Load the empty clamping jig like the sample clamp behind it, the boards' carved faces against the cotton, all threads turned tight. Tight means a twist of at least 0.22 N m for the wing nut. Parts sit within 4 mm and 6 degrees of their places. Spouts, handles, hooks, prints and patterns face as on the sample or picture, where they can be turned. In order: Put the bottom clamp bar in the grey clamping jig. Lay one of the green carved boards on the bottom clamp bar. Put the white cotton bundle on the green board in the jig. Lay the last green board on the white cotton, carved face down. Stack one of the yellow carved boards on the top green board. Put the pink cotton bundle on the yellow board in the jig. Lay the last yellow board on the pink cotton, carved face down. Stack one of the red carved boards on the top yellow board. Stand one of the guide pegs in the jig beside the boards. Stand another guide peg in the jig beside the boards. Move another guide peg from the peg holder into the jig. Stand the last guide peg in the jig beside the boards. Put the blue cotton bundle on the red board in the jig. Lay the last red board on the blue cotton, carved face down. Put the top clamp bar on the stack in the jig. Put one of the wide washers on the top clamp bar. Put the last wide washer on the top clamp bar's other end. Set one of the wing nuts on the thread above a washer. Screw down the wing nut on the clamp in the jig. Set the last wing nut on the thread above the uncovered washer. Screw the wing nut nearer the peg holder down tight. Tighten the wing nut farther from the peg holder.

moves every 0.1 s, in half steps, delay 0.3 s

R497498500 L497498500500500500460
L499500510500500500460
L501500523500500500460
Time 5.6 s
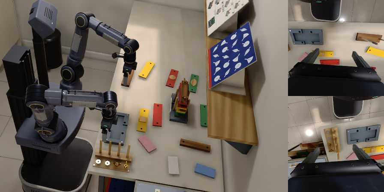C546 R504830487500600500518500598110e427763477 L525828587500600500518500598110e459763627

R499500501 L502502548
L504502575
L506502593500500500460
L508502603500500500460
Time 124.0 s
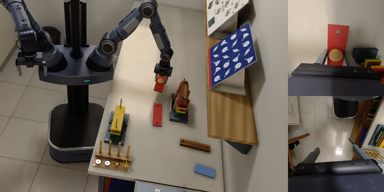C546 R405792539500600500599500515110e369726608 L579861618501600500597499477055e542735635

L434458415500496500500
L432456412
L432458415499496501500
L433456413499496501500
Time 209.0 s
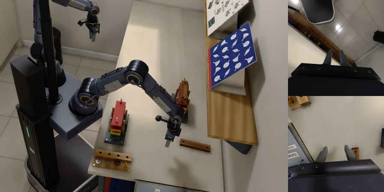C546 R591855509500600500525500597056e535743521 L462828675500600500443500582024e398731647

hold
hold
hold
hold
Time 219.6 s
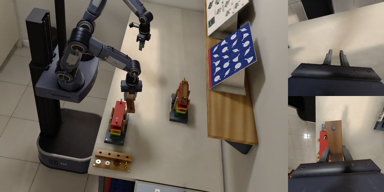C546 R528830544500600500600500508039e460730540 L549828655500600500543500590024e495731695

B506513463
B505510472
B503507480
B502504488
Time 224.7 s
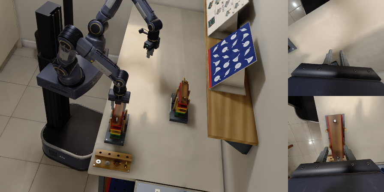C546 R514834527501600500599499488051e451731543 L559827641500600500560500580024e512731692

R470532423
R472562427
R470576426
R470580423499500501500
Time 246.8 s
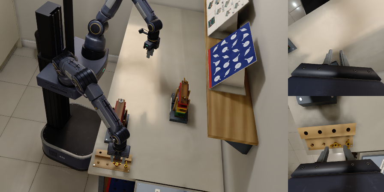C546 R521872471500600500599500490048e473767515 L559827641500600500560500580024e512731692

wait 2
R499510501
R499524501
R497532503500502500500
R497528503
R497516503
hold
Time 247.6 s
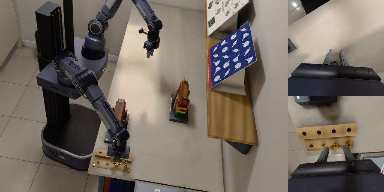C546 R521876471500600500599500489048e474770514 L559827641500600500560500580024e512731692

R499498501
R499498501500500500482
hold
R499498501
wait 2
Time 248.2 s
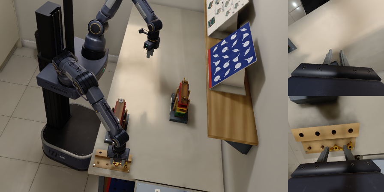C546 R520878471500600500599500489048e475771513 L559827641500600500560500580024e512731692

hold
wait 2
R500482503
R500462508500496500500
R498438528500484500500
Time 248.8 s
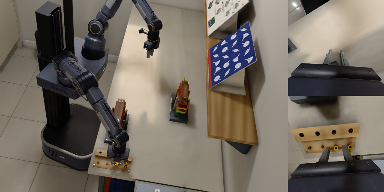C546 R520878471500600500599500489041e475771513 L559827641500600500560500580024e512731692

R498422550500472500500
R498410567500464500500
R499410572500462500500
R497412574501460501500
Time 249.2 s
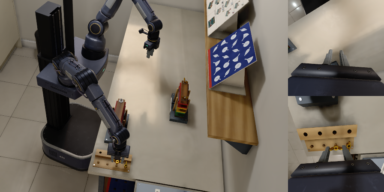C546 R520870475500600500600500496041e472762517 L559827641500600500560500580024e512731692

R497412574501460501500
R496412572500460500500
R497414571500460500500
R499418572501460501500
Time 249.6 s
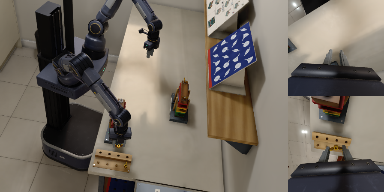C546 R520851489500600500597500524041e464747526 L559827641500600500560500580024e512731692

R499424575501460501500e462466530
R496444572500462500500
R496462572500460500500
R499476572501460501500
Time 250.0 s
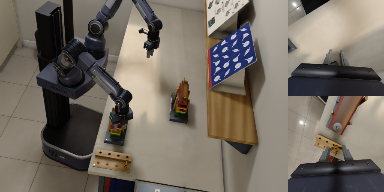C546 R520834504500600500587500550041e456737534 L559827641500600500560500580024e512731692

R500484571501462501500
R499488572501460499500
R496488572501460499500
R497486574500460500500
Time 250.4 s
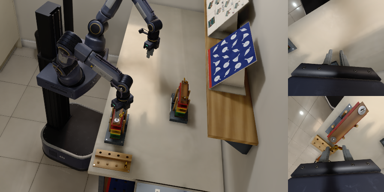C546 R520827518500600500569500572041e452734538 L559827641500600500560500580024e512731692

R497486574500460500500
R497488574500460500500
R497488571500460500500
R497488568500462500500
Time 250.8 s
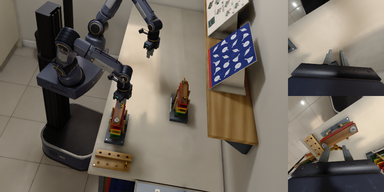C546 R520825533500600500546500589041e449731541 L559827641500600500560500580024e512731692

R498490561501468499500
R497502544503478500500
R497516524501488501500
R497522509500494500500
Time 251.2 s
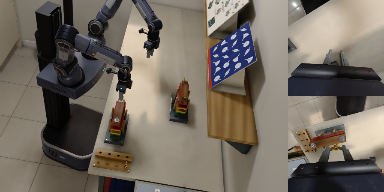C546 R519823548500600500520500598041e448730544 L559827641500600500560500580024e512731692

R499518501
R497510500
hold
hold
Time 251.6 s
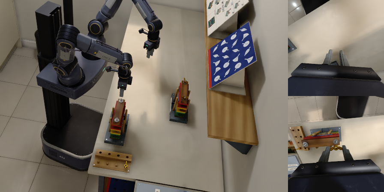C546 R519826552500600500511500599041e450730543 L559827641500600500560500580024e512731692

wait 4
R499510501
R499522501
R497528500
R499526499
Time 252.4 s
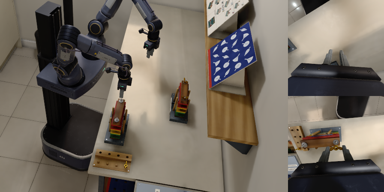C546 R519827552500600500511500599041e451731543 L559827641500600500560500580024e512731692

R497522500
R499516501
R499514501
R499514501
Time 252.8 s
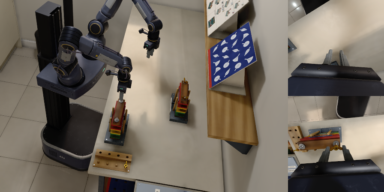C546 R519832552500600500511500599041e454732542 L559827641500600500560500580024e512731692

R499514501
R497514500
hold
R499502501
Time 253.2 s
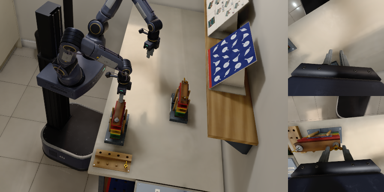C546 R519836552500600500511500599041e456733541 L559827641500600500560500580024e512731692

hold
hold
R499500501500544500500
R499500501500590500500
R499500501500612500500
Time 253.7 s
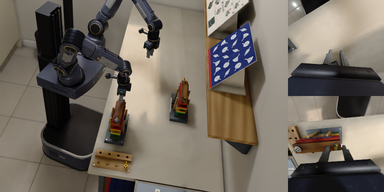C546 R519837552500600500511500599041e456733541 L559827641500600500560500580024e512731692

R499500501500612500500e506496511
R499500501501612501500
R499500501501614501500
R499500501500612500500
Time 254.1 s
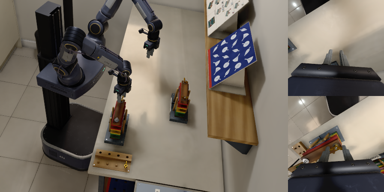C546 R519837552500600500565500576041e457731544 L559827641500600500560500580024e512731692

R497500500500612500500
R497500500500614500500
R497500500499608501510
R499500501499568501508
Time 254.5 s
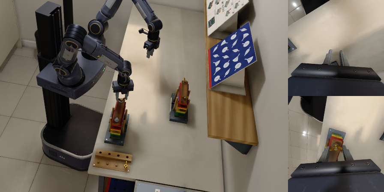C546 R519837552500600500600500506041e458730547 L559827641500600500560500580024e512731692

R499500501500528500500
hold
R497498500500492500500
R497498500500454500500
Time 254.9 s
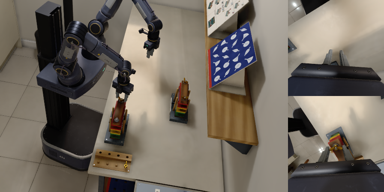C546 R519837552500600500585500447051e459729550 L559827641500600500560500580024e512731692

R497494500500418500500
R499486499500418500500
R500478500500436500500
R499482501500430500500
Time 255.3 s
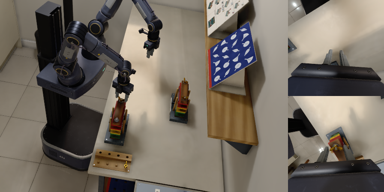C546 R519837552500600500593500464049e458729549 L559827641500600500560500580024e512731692

R499488501500408500500
R497496500500394500500
R497498500500394500500e496510477
R497500500500390500500
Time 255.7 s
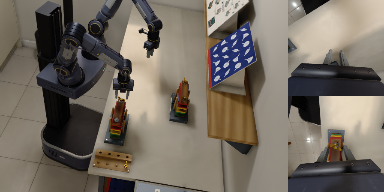C546 R519834552500600500598500519049e456730547 L559827641500600500560500580024e512731692

R499498499500390500500
R499498501501390499500
R499498501501392499500
R497500500500394500500
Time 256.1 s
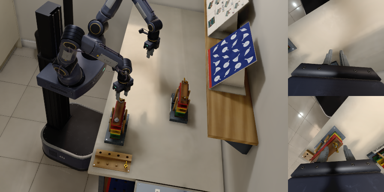C546 R519834552500600500558500582049e455731543 L559827641500600500560500580024e512731692

R497500500500394500500
R499500501500394500500
R499498501499390499500
R499498501499390499500
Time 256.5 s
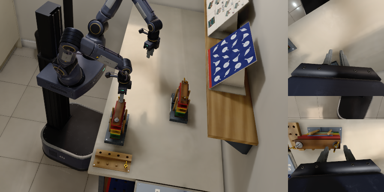C546 R519834552500600500485500599049e454733540 L559827641500600500560500580024e512731692

R497500500500392500469
R497500500500392500500
R499498499500392500500e498516476
R497498500500392500500
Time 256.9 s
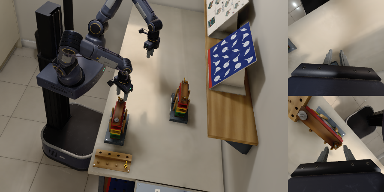C546 R519834552500600500420500560049e454735537 L559827641500600500560500580024e512731692

R499500501501394499500
R499500501501394499500
R499500501500402500500
R499510501500450500500
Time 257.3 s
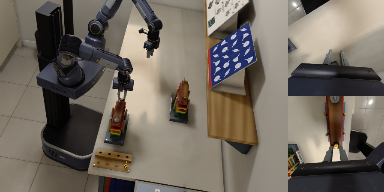C546 R519834552500600500401500486018e453737533 L559827641500600500560500580024e512731692

R499522501500502500500
R497518500500520500500
hold
hold
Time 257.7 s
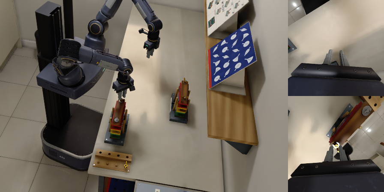C546 R519835552500600501420500440018e454740530 L559827641500600500560500580024e512731692

hold
R499498501500542500500
R499500501500586500500
R499498501499610499500
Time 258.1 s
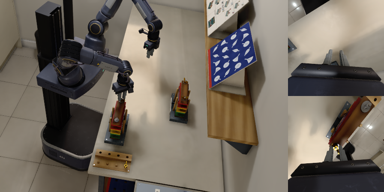C546 R519837552500600501416500446018e455740530 L559827641500600500560500580024e512731692

R499498501500610500500
R499498501500608500500
R497498500500608500500e505492513
R497498500499608501500
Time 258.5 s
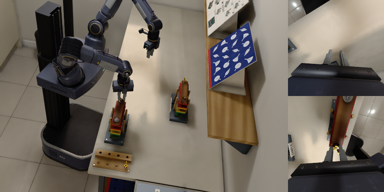C546 R519837552500600500400500502018e455737534 L559827641500600500560500580024e512731692

R497500500501610501500
R499500501500608500500
R499500501500608500500
R499500501499610501500
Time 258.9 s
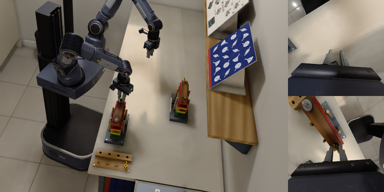C546 R519837552500600500430500571018e456735537 L559827641500600500560500580024e512731692

R497498500500608500500
R497498500500608500500
R497498500500610500500
R499498501500610500500
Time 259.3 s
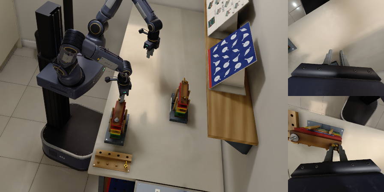C546 R519837552500600500499500600018e457733541 L559827641500600500560500580024e512731692

R499498501500608500500
R499500501500606500500
R499500501500608500500e505498510
R499500501500608500500
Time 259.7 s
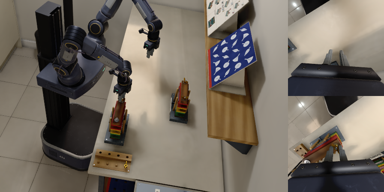C546 R519837552500600500570500571018e457731545 L559827641500600500560500580024e512731692

R497498500500610500500
R497498500500608500500
R499498501500596500505
R499498501500522500500
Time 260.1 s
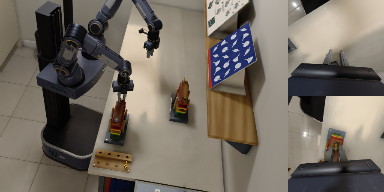C546 R519837552500600500600500503018e458730548 L559827641500600500560500580024e512731692

R499494501500446500500
R499488499500424500500
R499482499500438500500
R497484500501424499500
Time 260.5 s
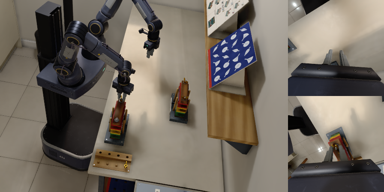C546 R519837552500600500594500465023e458729549 L559827641500600500560500580024e512731692

R497490500501400499500
R497496500500386500500
R499498501500384500500
R499498501500382500500
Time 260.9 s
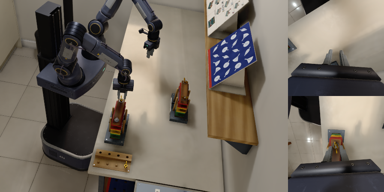C546 R519834552500600501598500520023e456730547 L559827641500600500560500580024e512731692

R497498500500382500500
R497498500500382500500
R499500501501382499495e496512477
R500500500501382499500
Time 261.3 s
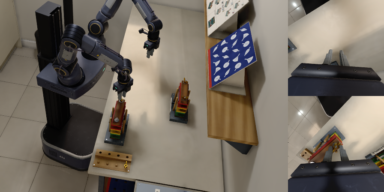C546 R519834552500600500552500585023e455731544 L559827641500600500560500580024e512731692

R497498500500384500500
R499498501499382499500
R499500501499384499500
R497500500501382499500
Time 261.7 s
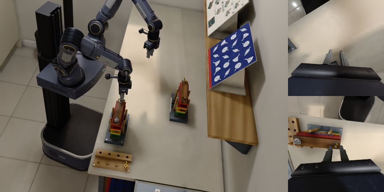C546 R519834552500600501471499596023e454733540 L559827641500600500560500580024e512732692

R497500500500394500500
R497510500500446500500
R499520501500500500500
R499518501500520500500
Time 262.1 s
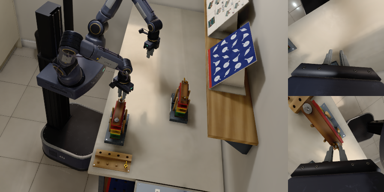C546 R519834552500600501410500544018e454735537 L559827641500600500560500580024e512732692

hold
hold
hold
R497498500500546500500
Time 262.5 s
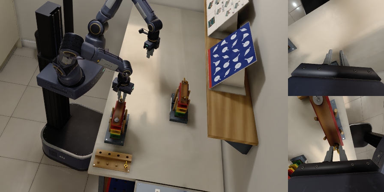C546 R519837552500600500407499537018e456736536 L559827641500600500560500580024e512732692

R499498501500592500500
R499500501500614500500e505492513
R499500501500616500497
R497500500500616500509
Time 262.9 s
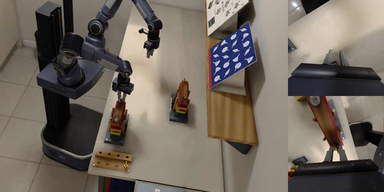C546 R519837552500600500417500556019e456735538 L559827641500600500560500580024e512732692

R497498500500618500500
R497498500500616500500
R497498500499616501500
R497498500499616501500
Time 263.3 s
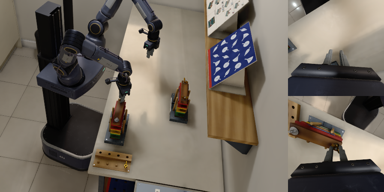C546 R519837552500600500485500599019e456733541 L559827641500600500560500580024e512731692

R499498501500618500500
R499500501501618499500
R497500500500618500500
R497500500500616500500
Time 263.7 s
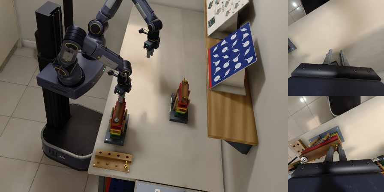C546 R519837552500600500562500578016e457731546 L559827641500600500560500580024e512731692

R499500501500616500500e505496513
R499498501500616500500
R499498501500602500505
R497496500500528500500
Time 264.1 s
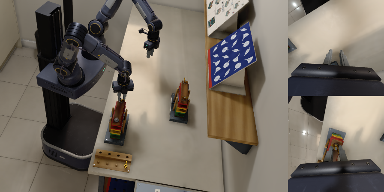C546 R519838552500600500600500507018e458729549 L559827641500600500560500580024e512731692

R497494500500450500500
R499488499500426500500
R500482500500434500500
R499484501500424500500
